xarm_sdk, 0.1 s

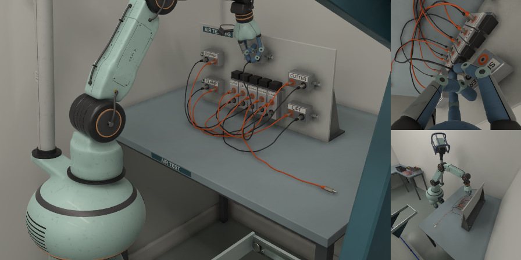R 598 0 261, 23 1 -97, 97 5 23, 15, tips 0 28 102, 9 -2 142, -9 -2 142. Base. Camera -644 -1115 778, 59 68 -43, 74 -67 -4
arm.set_servo_cartesian([598.1, -0.5, 260.9, 166.8, 0.4, 92.8])
arm.set_gripper_position(89)
arm.move_thumb(0.0, 27.8, 101.6)
arm.move_index(9.1, -1.9, 142.4)
arm.move_middle(-8.8, -2.4, 142.4)
base.move(0.0, 0.0, 0.0)

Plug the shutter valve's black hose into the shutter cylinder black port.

arm.set_servo_cartesian([600.7, 0.5, 263.3, 165.0, 0.4, 92.9])
arm.set_gripper_position(2)
arm.move_thumb(0.0, 27.8, 100.9)
arm.move_index(-4.3, -0.3, 135.9)
arm.move_middle(4.3, -0.1, 136.5)
